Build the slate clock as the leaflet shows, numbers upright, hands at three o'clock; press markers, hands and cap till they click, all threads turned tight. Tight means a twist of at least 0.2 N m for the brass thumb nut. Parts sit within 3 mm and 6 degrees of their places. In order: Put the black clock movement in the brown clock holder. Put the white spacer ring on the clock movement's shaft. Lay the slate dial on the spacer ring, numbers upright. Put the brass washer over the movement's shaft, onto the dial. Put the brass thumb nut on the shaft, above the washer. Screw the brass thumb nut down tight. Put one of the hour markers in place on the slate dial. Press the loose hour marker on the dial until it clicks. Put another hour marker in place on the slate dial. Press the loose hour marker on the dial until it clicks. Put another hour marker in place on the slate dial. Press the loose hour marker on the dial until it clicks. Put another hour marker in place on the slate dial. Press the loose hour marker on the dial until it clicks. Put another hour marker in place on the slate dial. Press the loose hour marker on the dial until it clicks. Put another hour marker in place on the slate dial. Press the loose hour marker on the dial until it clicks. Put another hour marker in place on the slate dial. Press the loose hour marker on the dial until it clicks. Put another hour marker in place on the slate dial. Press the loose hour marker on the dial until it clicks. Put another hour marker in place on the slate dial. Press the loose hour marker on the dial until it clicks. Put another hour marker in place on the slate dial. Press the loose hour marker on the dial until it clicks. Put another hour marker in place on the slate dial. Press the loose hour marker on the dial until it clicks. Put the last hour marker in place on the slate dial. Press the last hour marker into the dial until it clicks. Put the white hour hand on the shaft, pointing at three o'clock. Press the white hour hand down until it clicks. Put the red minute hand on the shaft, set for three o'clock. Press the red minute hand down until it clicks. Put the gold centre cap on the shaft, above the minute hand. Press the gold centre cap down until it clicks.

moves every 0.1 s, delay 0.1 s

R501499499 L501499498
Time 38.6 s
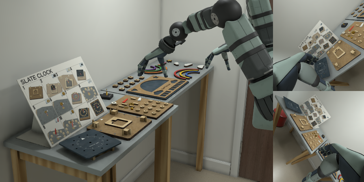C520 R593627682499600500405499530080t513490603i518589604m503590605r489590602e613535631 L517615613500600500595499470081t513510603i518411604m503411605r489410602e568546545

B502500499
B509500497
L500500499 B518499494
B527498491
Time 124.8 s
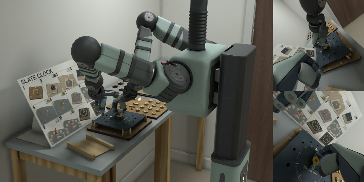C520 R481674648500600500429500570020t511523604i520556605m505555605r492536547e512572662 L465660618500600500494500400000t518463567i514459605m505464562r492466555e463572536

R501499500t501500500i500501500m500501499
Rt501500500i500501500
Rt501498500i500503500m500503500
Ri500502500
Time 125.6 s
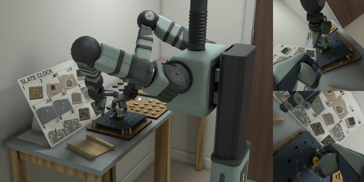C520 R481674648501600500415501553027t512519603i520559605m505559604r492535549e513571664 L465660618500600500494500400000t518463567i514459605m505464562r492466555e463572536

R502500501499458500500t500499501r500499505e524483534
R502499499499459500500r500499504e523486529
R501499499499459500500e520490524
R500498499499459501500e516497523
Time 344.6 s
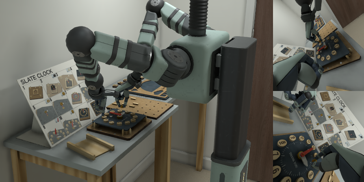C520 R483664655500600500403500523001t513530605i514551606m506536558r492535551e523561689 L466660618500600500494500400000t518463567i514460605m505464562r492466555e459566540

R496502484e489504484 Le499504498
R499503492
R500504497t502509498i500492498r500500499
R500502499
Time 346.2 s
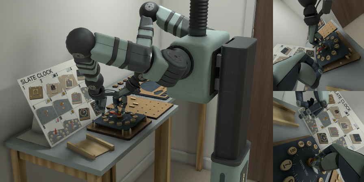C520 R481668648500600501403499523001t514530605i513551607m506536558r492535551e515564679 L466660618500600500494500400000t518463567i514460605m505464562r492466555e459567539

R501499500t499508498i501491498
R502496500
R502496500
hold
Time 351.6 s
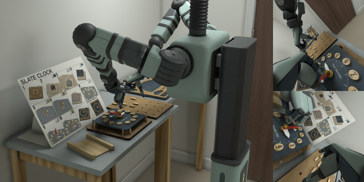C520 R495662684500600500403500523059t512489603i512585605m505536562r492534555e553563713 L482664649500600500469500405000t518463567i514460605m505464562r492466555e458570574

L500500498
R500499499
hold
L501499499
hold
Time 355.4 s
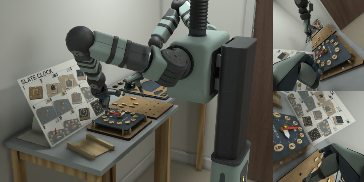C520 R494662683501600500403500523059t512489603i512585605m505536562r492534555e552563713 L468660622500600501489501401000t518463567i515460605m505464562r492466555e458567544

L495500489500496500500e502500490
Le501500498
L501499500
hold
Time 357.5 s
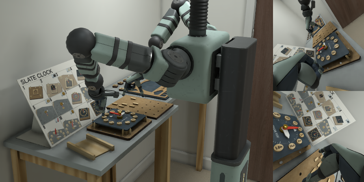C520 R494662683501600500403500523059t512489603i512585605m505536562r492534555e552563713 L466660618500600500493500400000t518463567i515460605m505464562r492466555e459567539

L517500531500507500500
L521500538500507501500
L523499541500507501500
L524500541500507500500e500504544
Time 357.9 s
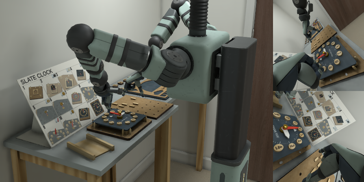C520 R494662683501600500403501523059t512489603i512585605m505536562r492534555e552563713 L472660631500600500484500401000t518463567i515460605m505464562r492466555e457566554

L520503534500506500500
L515506525500506500500
L509509515501507500500
L504511506501506500500
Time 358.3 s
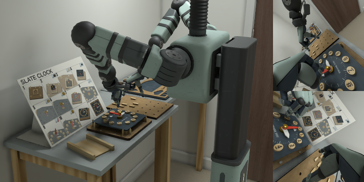C520 R495662684500600500403500523059t512489603i512585605m505536562r492534555e552563713 L480662646500600499474499403000t518463567i515460605m505464562r492466555e458568571

L501507501500504500500
hold
hold
hold
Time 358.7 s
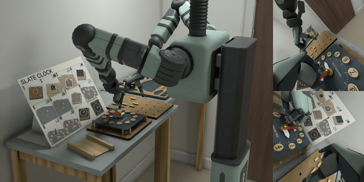C520 R494662683501600500403500523059t512489603i512585605m505536562r492534555e552563713 L481665648500600499468499405000t518463567i515460605m505464562r492466555e458570574

hold
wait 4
L501503499501500500500
L501506498
L500507498
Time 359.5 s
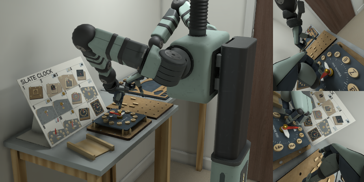C520 R495662683500600500403500523059t512489603i512585605m505536562r492534555e552563713 L481665648500600500468500405000t518463567i515460605m505464562r492466555e458571574

L499506499
L500505499
L500507498i500498501
L499510498
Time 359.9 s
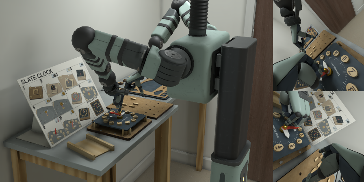C520 R495662683500600500403500523059t512489603i512585605m505536562r492534555e552563713 L481667648500600501468501405000t518463567i515462604m505464562r492466555e457572574

L498512497i499497501
hold
Li498493502
L497511495i498492503
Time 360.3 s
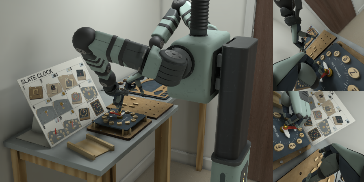C520 R495662683500600500403500523059t512489603i512585605m505536562r492534555e552563713 L481667649500600502468502405000t518463567i515465603m505464562r492466555e457573574

L496511495i498491503
L497510496i498491503
L499511497i498490503
L500511496i498491503
L500510493
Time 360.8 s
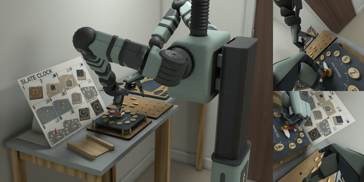C520 R495662683500600500403500523059t512489603i512585605m505536562r492534555e552563713 L481668649500600502468502405000t518463567i515466602m505464562r492466555e457573575

L498510492
L497511493i498489503
L498511495i498488503
L498511496i498488503
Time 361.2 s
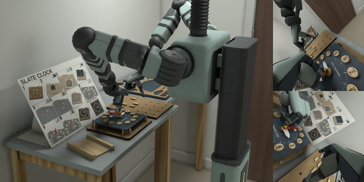C520 R495662683500600500403500523059t512489603i512585605m505536562r492534555e552563713 L481667649500600502468502405000t518463567i515463604m505464562r492466555e457573574

L499508497i497487504
L499505497i497486504
L500503498i498487503
L501500498i498489503
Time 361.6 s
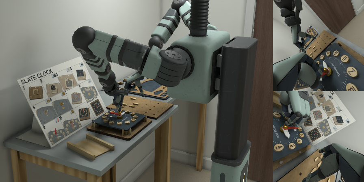C520 R495662683500600500403500523059t512489603i512585605m505536562r492534555e552563713 L481667648500600501468501405000t518463567i515461604m505464562r492466555e457572574

L501496499i498488503
L501493500i498491502
L502493500i501505499
Li501508498
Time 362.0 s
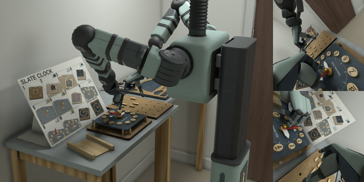C520 R494662684501600500403501523059t512489603i512585605m505536562r492534555e552563713 L481665648500600500468500405000t518463567i513449607m505464562r492466555e458571574

hold
Li501505499
hold
hold
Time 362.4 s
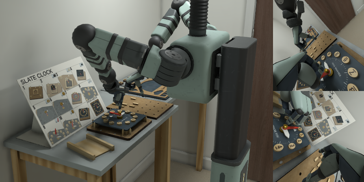C520 R494662683500600500403500523059t512489603i512585605m505536562r492534555e552562713 L481665648500600500468500405000t518463567i514458605m505464562r492466555e458570574

hold
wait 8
L500502498
L500504498
L500506499
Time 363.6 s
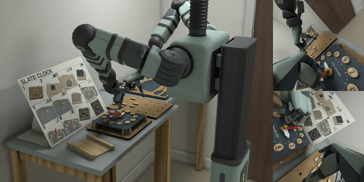C520 R495662683500600500403500523059t512489603i512585605m505536562r492534555e552563713 L481665648500600500468500405000t518463567i515461604m505464562r492466555e458570574

L500506499
L500506499
L500507498
L499510497i499498501
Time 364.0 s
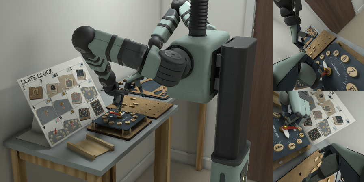C520 R495662683500600500403500523059t512489603i512585605m505536562r492534555e552562713 L481667648500600501468501405000t518463567i515462604m505464562r492466555e457572574

L498513496i499498501
Li499495502
Li499495502
L496512495i498492503
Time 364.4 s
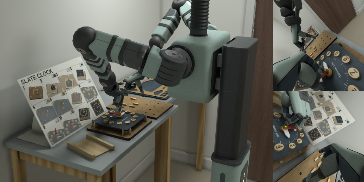C520 R495661683500600500403500523059t512489603i512585605m505536562r492534555e552563713 L481667649500600502468502405000t518463567i515465603m505464562r492466555e457573575

L496511495i498491503
L497510495i498490503
L499511496i498489504
L499511495i498489504
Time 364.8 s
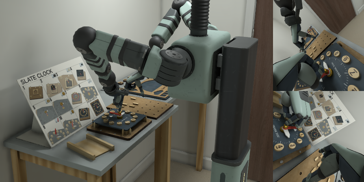C520 R495662683500600500403500523059t512489603i512585605m505536562r492534555e552563713 L481667649500600501468502405000t518463567i515465603m505464562r492466555e457573575

L500511494i498488504
L498511493i498489504
L497511493i498488504
Li498488504
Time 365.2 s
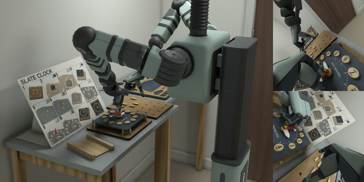C520 R495662683500600500403500523059t512489603i512585605m505536562r492534555e552563713 L481667649500600502468502405000t518463567i515464603m505464562r492466555e457573574

L498511496
L499509496i498488503
L499506496
L500503496e499503499
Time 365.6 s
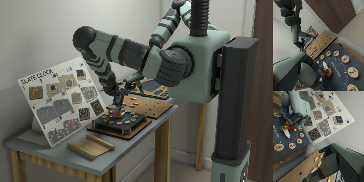C520 R495662683500600500403500523059t512489603i512585605m505536562r492534555e552563713 L481667649500600501468501405000t518463567i515463603m505464562r492466555e457572574

L501500497i497487504e499502498
L501496498i498489503
R501499499 L501493500i498490503
L502494500i499500500
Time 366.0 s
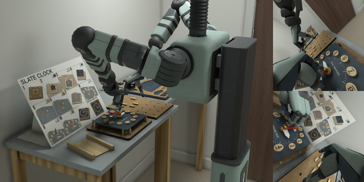C520 R494662683501600500403501523059t512489603i512585605m505536562r492534555e552563713 L481666648500600500468500405000t518463567i513452607m505464562r492466555e457572573

Li501507499
Li501507499
Li501507498
Li501505499
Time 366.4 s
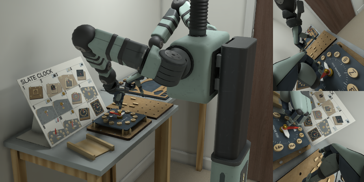C520 R495661683500600500403500523059t512489603i512585605m505536562r492534555e553562713 L481665648500600500468500405000t518463567i514455606m505464562r492466555e458571573

hold
hold
hold
hold
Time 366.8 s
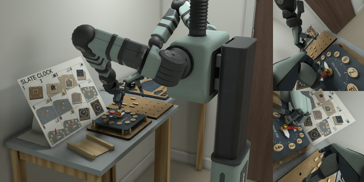C520 R495662683500600500403500523059t512489603i512585605m505536562r492534555e552562713 L481665648500600500468500405000t518463567i515461604m505464562r492466555e458571573

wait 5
L500501499
L500504499
L500506499
L500506499
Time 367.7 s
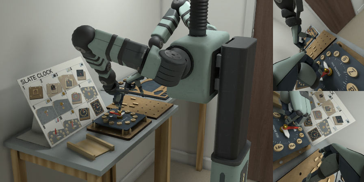C520 R495662683500600500403500523059t512489603i512585605m505536562r492534555e552562713 L481666648500600500468500405000t518463567i515461604m505464562r492466555e457571574

L500506499
L499506498
L499510497499500500500i499498501
L498513497
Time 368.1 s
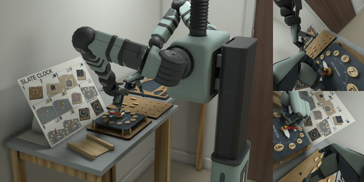C520 R495661683500600500403500523059t512489603i512585605m505536562r492534555e552562713 L481667649500600501468501405000t518463567i515463603m505464562r492466555e457573574

L497514496i499495502
L497513494i499495502
L496511493i499493503
L496510494i498491503
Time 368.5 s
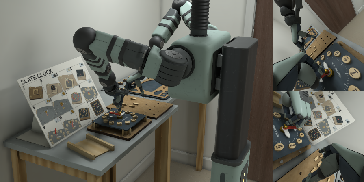C520 R495662683500600500403500523059t512489603i512585605m505536562r492534555e552563713 L481668649500600501468502405000t518463567i516466602m505464562r492466555e457573575

L497510495i498492503
L499510496
L499510495
L500510493i498490503
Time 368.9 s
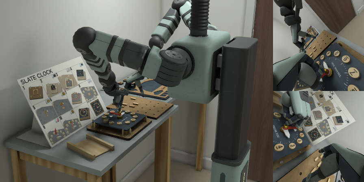C520 R495662683500600500403500523059t512489603i512585605m505536562r492534555e552563713 L481667649500600501468501405000t518463568i515465603m505464562r492466555e457573575

L498510492
L497510493i498489503
Li498487504
L498510497i498487504
